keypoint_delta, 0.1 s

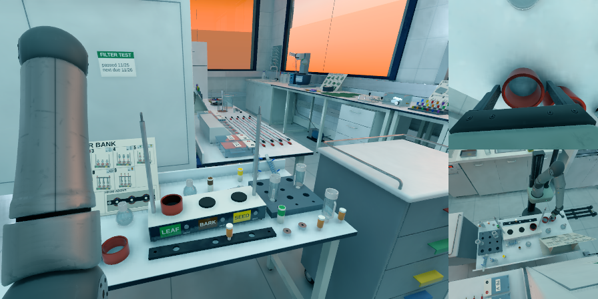R -427 545 497, 0 100 0, 61 0 79, 98. Base. Camera 569, 0 36 93, 100 -1 0

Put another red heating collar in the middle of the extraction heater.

R500504500500501500500501500
